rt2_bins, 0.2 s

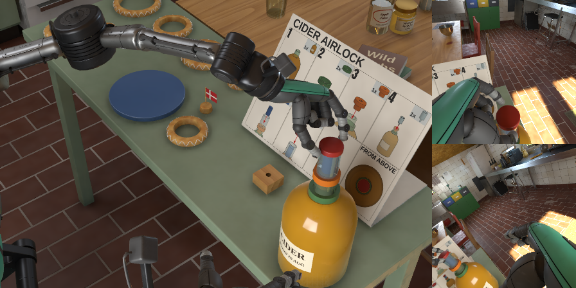R 481 -377 383, 51 74 -44, 82 -57 0, 96, tips 15 -12 123, 21 106 124, 4 106 125, -13 107 122, -28 104 102. L 703 -136 326, 21 -53 -82, -94 -35 -1, 29, tips 15 -20 123, 15 -84 125, 6 -45 64, -10 -42 56, -22 -41 52. Camera 306 -824 1061, 20 69 -69, 96 -29 0

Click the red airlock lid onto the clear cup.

0 128 128 128 128 128 128 0 128 128 128 128 128 128 128 128 128 128 128 128 128 128 128 126 143 141 128 128 128 147 128 131 128 128 126 128 128 128 131 128 129 131 128 129 131
